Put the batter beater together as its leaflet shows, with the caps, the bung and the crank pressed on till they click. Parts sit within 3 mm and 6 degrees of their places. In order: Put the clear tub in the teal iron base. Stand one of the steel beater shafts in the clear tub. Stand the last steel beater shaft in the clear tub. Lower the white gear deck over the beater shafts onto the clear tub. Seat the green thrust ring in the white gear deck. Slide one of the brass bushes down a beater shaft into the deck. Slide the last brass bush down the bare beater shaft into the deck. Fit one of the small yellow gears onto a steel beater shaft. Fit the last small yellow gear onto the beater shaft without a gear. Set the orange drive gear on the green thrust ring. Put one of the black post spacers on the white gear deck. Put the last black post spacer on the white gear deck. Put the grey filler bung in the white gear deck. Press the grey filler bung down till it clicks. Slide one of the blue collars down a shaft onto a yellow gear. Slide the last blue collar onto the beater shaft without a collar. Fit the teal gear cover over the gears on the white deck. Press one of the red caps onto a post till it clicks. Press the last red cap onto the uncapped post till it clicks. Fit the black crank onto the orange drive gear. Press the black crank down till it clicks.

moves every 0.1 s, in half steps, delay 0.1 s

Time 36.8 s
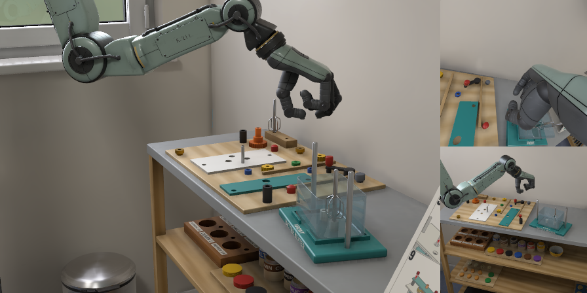C516 R544576566508600499599492485007t522538628i524575631m508553589r486548580e428546583

R491502606500504500500
R493502606500504500500
R493502606
R491502606502502500500
R491504606502504500500
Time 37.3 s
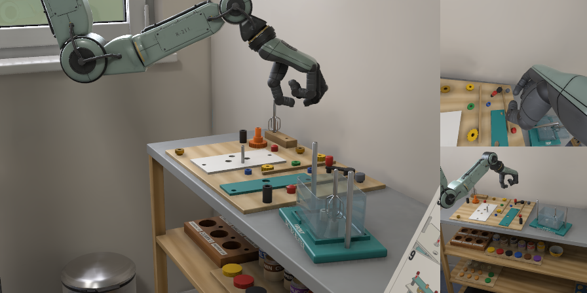C516 R542577596507600499598492482007t522538628i524575631m508553589r486548580e425547591

R491504606500504502500
R493506606500504502500
R493506606
R491508606502502500500
R491506606502504500500
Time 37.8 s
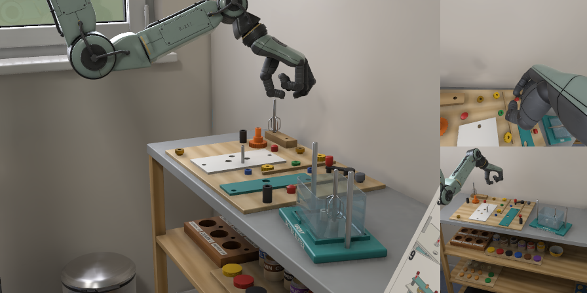C516 R539578622507600498597493478007t522538628i524575631m508553589r486548580e426547597

R491508604
R493510606500502500500
R493512604500504500500
R492512602
R491512592502502500500
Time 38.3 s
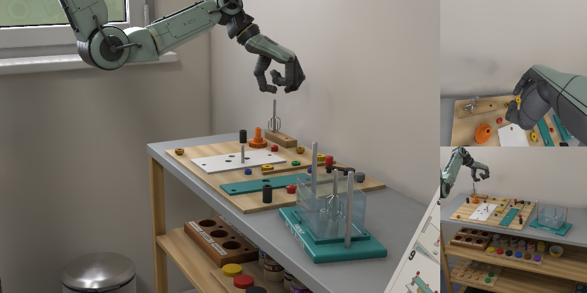C516 R537581654507600498596492474007t522538628i524575631m508553589r486548580e432543611

R493512575502502500500
R495510555
R498510534
R498508516
hold
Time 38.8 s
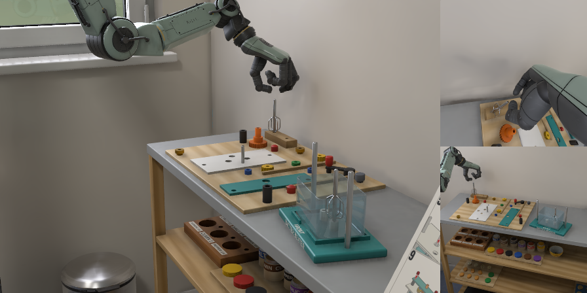C516 R536584667507600498596493473007t522538628i524575631m508553589r486548580e435540618

R500498500500502500500
hold
hold
hold
R502510498
R502520498
